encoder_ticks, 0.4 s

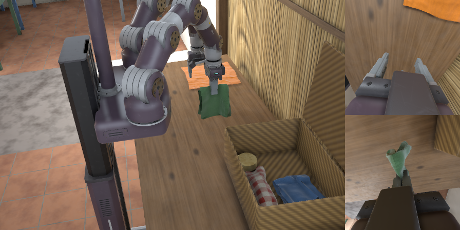R joints -50 49 15 77 1 39 49, 365 183 237, 0 1 -100, 1 -100 -1, 7. L joints 46 46 29 79 0 26 45, 359 494 170, -1 -1 -100, 100 2 -1, 75. Torso joints 885. Base. Camera 52 -1151 1011, 8 84 -54, 99 -14 -8
1475,2608,2217,2921,2056,2487,2608,7,2567,2574,2382,2941,2049,2346,2564,75,885,0,0,2048

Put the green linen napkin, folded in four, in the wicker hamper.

1511,2513,2220,2991,2049,2511,2595,6,2567,2574,2382,2941,2049,2346,2564,75,885,0,0,2048
